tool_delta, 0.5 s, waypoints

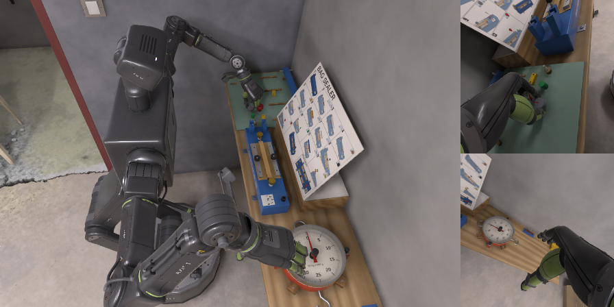R 97 666 258, 0 100 0, 100 0 5, 96, tips 15 -12 123, 21 106 124, 4 106 125, -13 107 122, -28 104 102. L 122 1077 1120, 0 100 0, -74 0 67, 10, tips 15 -28 124, 15 -63 126, 7 -44 67, -9 -40 60, -21 -40 54. Base. Camera 1095, 2 79 62, 100 -3 0

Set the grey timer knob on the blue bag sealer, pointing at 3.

R500500500 L526472450500500500490t501490498i501510497m500499496r500499497l500499497 B500500500
